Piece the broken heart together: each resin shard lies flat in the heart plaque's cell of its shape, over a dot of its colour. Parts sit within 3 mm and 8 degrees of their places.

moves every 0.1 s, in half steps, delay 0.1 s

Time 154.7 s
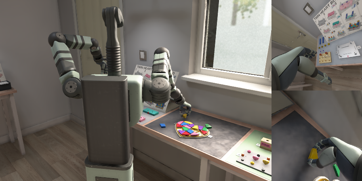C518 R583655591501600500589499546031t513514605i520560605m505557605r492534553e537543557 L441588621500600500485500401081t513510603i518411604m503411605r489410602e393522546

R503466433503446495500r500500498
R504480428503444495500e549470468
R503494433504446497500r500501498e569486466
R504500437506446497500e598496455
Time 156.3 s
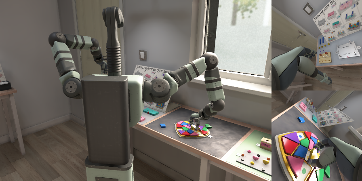C518 R586654542495599515467484593031t513514605i520560605m505557605r492536548e591549516 L442588621500600500485499401081t513510603i518411604m503411605r489410602e393522547

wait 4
R498498500
hold
hold
R494502499501502496500
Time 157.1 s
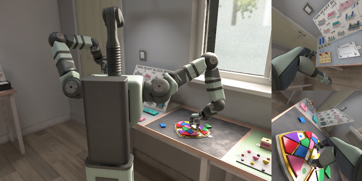C518 R586654543495599515467484593031t513514605i520560605m505557605r492536548e591549517 L442588621500600500485500401081t513510603i518411604m503411605r489410602e393522547

R492506499503502491500
R494508499503502493500
R496508499
R498508498
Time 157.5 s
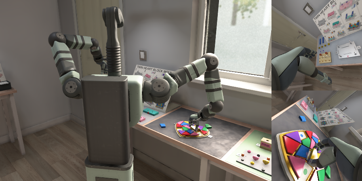C518 R585656543499599517468484593031t513514605i520560605m505557605r492536548e591550516 L442588621500600500485500401081t513510603i518411604m503411605r489410602e393522547

R500506498
hold
R498500498
hold
hold
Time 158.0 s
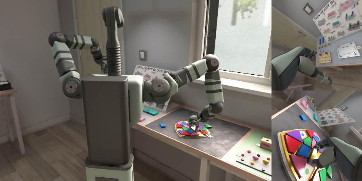C518 R585657543499599517468484593031t513514605i520560605m505557605r492536548e592551516 L442588621500600500485500401081t513510603i518411604m503411605r489410602e393522547

Rt501506499i500496499m500498499
Rt500502500i500499500m500499500
Rt500499500i500501500m500501500
hold
Rt500499500i500501500m500501500
Rt500499500i500501500m500501500
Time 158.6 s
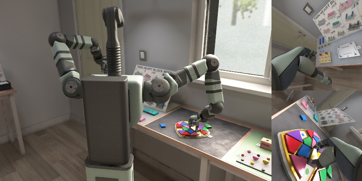C518 R585657543499599517468484593034t513513605i520561605m505558605r492536548e592551516 L442588621500600500485500401081t513510603i518411604m503411605r489410602e393522547

Rt500497500i500503500m500504500
Rt500496500i500505500m500507500r500499502
Rt500498500m500508500r500499504
Rr500499505
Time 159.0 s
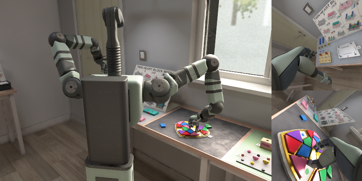C518 R585657543499599517468484593039t513510605i520564605m505562605r492535548e592551516 L442588621500600500485500401081t513510603i518411604m503411605r489410602e393522547

R498496498t500501500r500499505
R498486498
R498476498t500501500
R498480498t500501500r500500501
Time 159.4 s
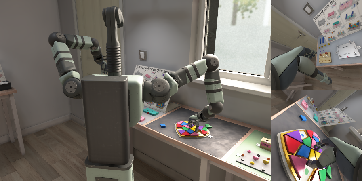C518 R585655543499599517468484593044t512510605i520567605m505567605r492534555e591549517 L442588621500600500485500401081t513510603i518411604m503411605r489410602e393522547

Rt500501500
hold
hold
R516484510498506500500t500497500i500504500m500503500
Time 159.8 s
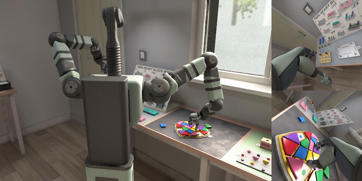C518 R585654543499599517468484593043t513511605i520567605m505567605r492534555e591548517 L442588621500600500485500401081t513510603i518411604m503411605r489410602e393522547

R536472522494512499500t500493500i500507500m500507500
R561486539488522500500t500490500i500510500m500510500
R579508552484530501500t500489500i500511500m500511500
R588520556482532501500t500490500i500509500m500509500
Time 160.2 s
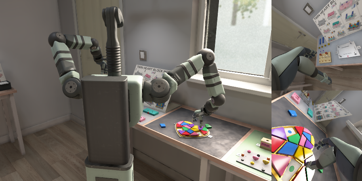C518 R597652550500600509482491598061t512502605i520576606m505577605r492534555e587545521 L441588621500600500485500401081t513510603i518411604m503411605r489410602e393522547

R584520555484530501500t500494500
R563518540488522502500
R541516526492516501500
R520510511
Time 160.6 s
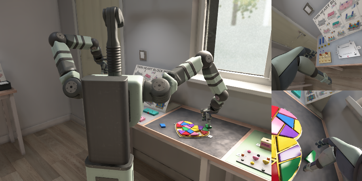C518 R611656559500600500498500600073t512496605i520582606m505582605r492534555e587548525 L442588621500600500485499401081t513510603i518411604m503411605r489410602e393522547

hold
hold
hold
hold
R496508499t500501500i499499500m500499500
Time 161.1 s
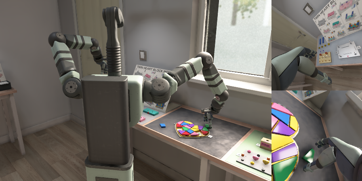C518 R613657560500600499500501600073t512496605i520582606m505582605r492534555e587549526 L442587621500600500485500401081t513510603i518411604m503411605r489410602e393522547

R496520499t500504500i499495500m500495500
R498522498t500508500i500492500m500492500
R500516498t500510500i500490500m500489500
R498508498t500510500i500489500m500489500
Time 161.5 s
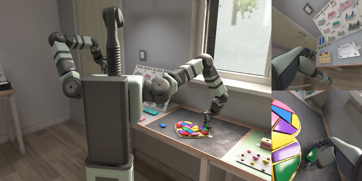C518 R613661560500600499500501600065t512500605i520577606m505578605r492534555e588552526 L442588621500600500485500401081t513510603i518411604m503411605r489410602e393522547

Rt500510500i500489500m500488500
Rt500510500i500491500m500495500
Rt500508500i500496500m500495500
Rt500500499i500499500m500499500
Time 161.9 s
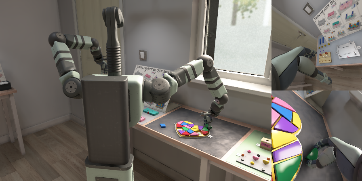C518 R612662560500600499500501600043t512510605i520566606m505566606r492534555e589553526 L442588621500600500485500401081t513510603i518411604m503411605r489410602e393522547

R500496498t501504499i500497499m500496499r500500498
R500480498t501505499
R498464498500502500500t501508500i500495500m500495499r500500497
R493456495500512500500
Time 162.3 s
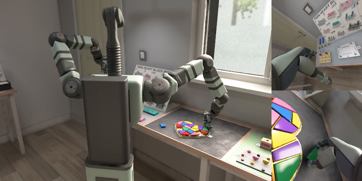C518 R613660560500600499501501600042t513510604i520565605m505565605r492534554e587550526 L442588621500600500485500401081t513510603i518411604m503411605r489410602e393522547

R490458489498526500500r500500498
R487460484498544500500t500508499i499496499r500500498
R484466478496562501500r500500498
R482480475496576503500
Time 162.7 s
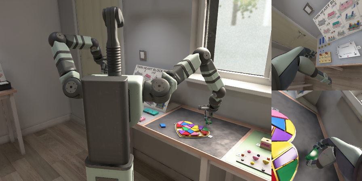C518 R611651558500600498525502597041t513510605i520564606m505564605r492534551e580539527 L442588621500600500485500401081t513510603i518411604m503411605r489410602e393522547

R479492473496582503500r500501498
R479498473496586503500
R479498473496586503500
R479500471497586505500
